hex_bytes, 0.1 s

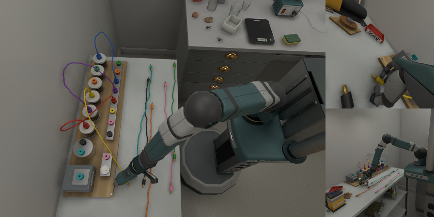R -114 997 105, -4 100 0, -90 -3 -43, 16, tips 17 25 107, 17 69 107, 7 44 74. Base. Camera 994, 5 90 44, 100 -6 0

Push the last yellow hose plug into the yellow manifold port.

800800800800800800E177FC8398008017BC7FF800800800800800800
